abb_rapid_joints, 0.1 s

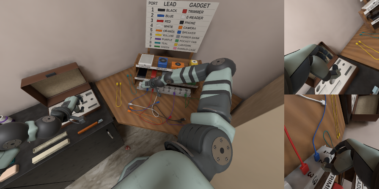R joints 122 65 25 105 10 15 -125, 541 -382 876, 41 -44 -80, 64 77 -9, 9, tips 19 23 91, 15 52 92, 6 38 54, -9 35 48. L joints 70 41 122 123 63 43 -53, 521 50 1022, 31 -28 -91, -87 31 -39, 11, tips 14 -22 91, 14 -56 92, 6 -36 62, -9 -34 55. Torso joints 734. Base. Head -35 51. Camera 117 -44 1461, 51 -35 -78, -57 -82 0
T_ROB_R: MoveAbsJ [122.2,65.1,25.4,104.9,10.4,14.6,-124.8], vmax, fine, tool0;
T_ROB_R: g_MoveTo 9.2;
T_ROB_R: Set_thumb [19.2,23.3,91.0];
T_ROB_R: Set_index [14.8,52.2,91.8];
T_ROB_R: Set_middle [5.6,37.9,53.7];
T_ROB_R: Set_ring [-8.7,35.4,47.8];
T_ROB_L: MoveAbsJ [70.4,41.2,122.4,122.7,63.1,43.1,-52.6], vmax, fine, tool0;
T_ROB_L: g_MoveTo 11.3;
T_ROB_L: Set_thumb [14.4,-22.4,90.6];
T_ROB_L: Set_index [14.4,-56.1,92.0];
T_ROB_L: Set_middle [5.5,-36.5,61.9];
T_ROB_L: Set_ring [-8.6,-33.7,55.2];
Set_torso [734.5];
Set_base [0.0,0.0,0.0];
Set_head [-34.7,51.5];

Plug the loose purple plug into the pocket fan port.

T_ROB_R: MoveAbsJ [124.5,65.8,28.2,107.9,12.4,7.8,-117.1], vmax, fine, tool0;
T_ROB_R: g_MoveTo 14.0;
T_ROB_R: Set_thumb [15.4,20.2,91.0];
T_ROB_R: Set_index [14.1,57.3,91.7];
T_ROB_R: Set_middle [5.6,37.5,58.5];
T_ROB_R: Set_ring [-8.8,33.8,53.5];
T_ROB_L: MoveAbsJ [70.5,41.1,122.4,122.4,63.0,42.9,-52.8], vmax, fine, tool0;
T_ROB_L: g_MoveTo 12.0;
T_ROB_L: Set_thumb [14.5,-22.1,90.5];
T_ROB_L: Set_middle [5.5,-36.6,61.1];
T_ROB_L: Set_ring [-8.6,-33.7,55.3];
Set_base [-0.1,0.1,0.0];
